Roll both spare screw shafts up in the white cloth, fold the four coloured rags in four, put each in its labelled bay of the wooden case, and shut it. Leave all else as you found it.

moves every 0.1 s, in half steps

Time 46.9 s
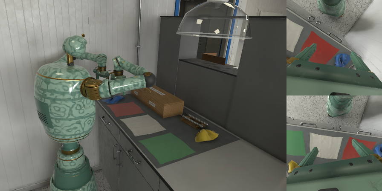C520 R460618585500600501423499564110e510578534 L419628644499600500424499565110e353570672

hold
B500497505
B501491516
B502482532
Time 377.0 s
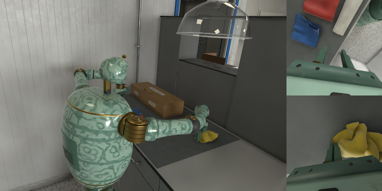C520 R600683543502600502582497558002e566621478 L459653616500600500426500433044e388595606

R506506502
R504506502
hold
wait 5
R502502500
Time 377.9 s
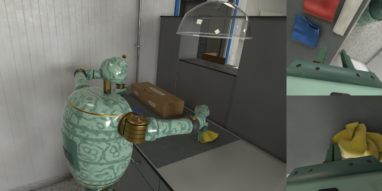C520 R601683543502600502582497558002e566621478 L459653616500600500426500433044e388595606

R502504502
R502504502
R502502500
hold
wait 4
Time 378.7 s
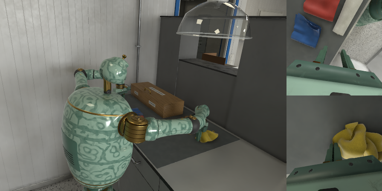C520 R601683543502600502582497558002e566621478 L459653616500600500426500433044e388595606

R500502500500500500507
hold
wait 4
R500502500500498500495
hold
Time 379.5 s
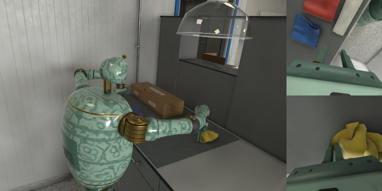C520 R601683543502600502581497558003e566621478 L459653616500600500426500433044e388595606

R500502500500500500500
hold
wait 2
R498490500 L502496502498500498500
R496474498498500502500 L504494504496502496500
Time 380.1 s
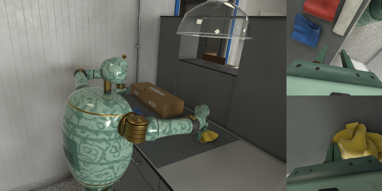C520 R601683543502600502582497558002e566621478 L459653616500600499426500433044e388595606

R492458498 L504492504492502492500
R490446498498502502500 L506490506490502490500
R488438500502502500500 L508490506490502490500
R488432502506504498500 L510490506490502490500
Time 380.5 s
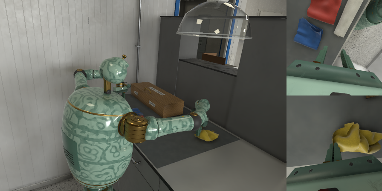C520 R599671543502600502582498557002e568614477 L461651618507599492425500434044e387596605

R488432500508506498500 L510490504488502490500
R486432500510506498500 L510490504488504490500
R484430500510504496500 L512492504488504490500
R484432500510504496500 L512492504490504490500
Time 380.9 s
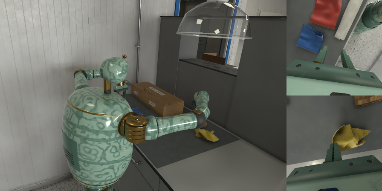C520 R596657543505600508584492554002e570608470 L464649619514598483423499436044e387597606

R484434500510506496500 L512492504490502490500
R484432502510506496500 L512492504488502490500
R482432502510504496500 L512492504488504490500
R480434502510504496500 L512492504488504490500
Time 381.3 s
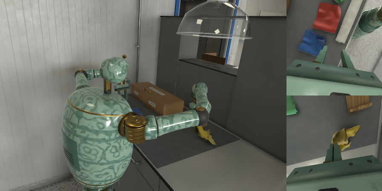C520 R593644544508599515586485550002e571601466 L466648620519595475422500438044e389597606

R480436502508506496500 L512492504488502490500
R480436502508506496500e498478492 L514492504488502490500
R478434504510504496500e498480494 L516492504488504488500
R478434506510502496500 L518492504486504488500
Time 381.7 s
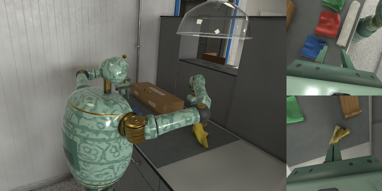C520 R588628545513597522587478545002e571596464 L470646621526590465420500440044e391597607

R474432508508502496500 L518492504484502488500
R470430510508502496500 L520492504484502488500
R468428512510502496500 L520492504484504488500
R466430512510502496500 L520492504484504488500
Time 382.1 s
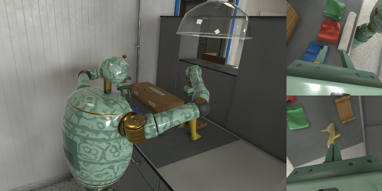C520 R582613547516594529587473542002e569589464 L474644622533582454419500442044e395598609

R464434514508500496500 L522492504484502488500
R462436516508500496500 L522492506484502486500
R460442518510502496500 L520492504482504486500
R460452518510502496500 L520494502482504488500
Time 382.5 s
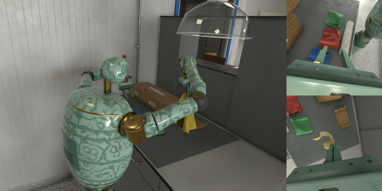C520 R574600551519592535586467539002e566582467 L479643623539572443417500444044e400600610

R460462518508502498500 L520494502484502490500
R458472520508502498500 L518494502486502490500
R456478522506500500500 L516494502488502490500
R454482524 L516494500490502492500
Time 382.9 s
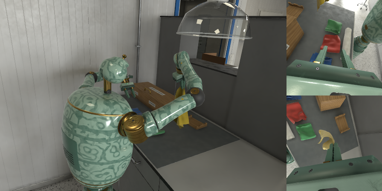C520 R565593555521590539586464536002e563578470 L483642624542562434416500446044e406602611

R452484527502500502500 L516494498490502494500
R450486529502500502500 L516494498490502494500
R448488531504500504500e480496536 L516494498490502494500
R444488535e476498540 L516496498490502494500
